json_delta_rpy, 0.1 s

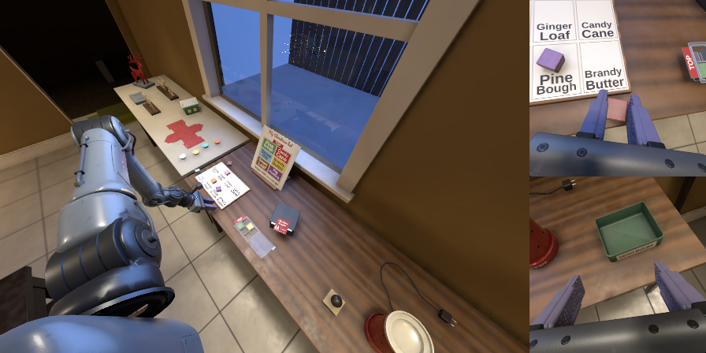R 371 -400 137, 71 -1 -71, -1 -100 0, 94. L 207 598 50, 64 -7 -77, -11 -99 0, 28. Base. Head 59 51. Camera 199 66 838, 33 55 -77, 86 -51 0

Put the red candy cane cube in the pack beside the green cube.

{"left": {"position": {"x": 12.9, "y": -16.7, "z": 6.9}, "rotation": {"roll": 0.0, "pitch": 0.0, "yaw": 1.5}, "grip": 0.27}}
